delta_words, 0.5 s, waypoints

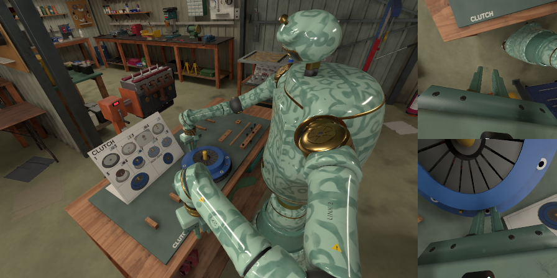R -141 694 849, 0 100 0, -77 0 -64, 15. L -56 542 291, 0 100 0, 87 0 50, 21. Base. Camera 750, -4 59 80, 100 7 0

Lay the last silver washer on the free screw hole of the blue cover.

R down 1 cw 1 open 15 L right 0 B500500500
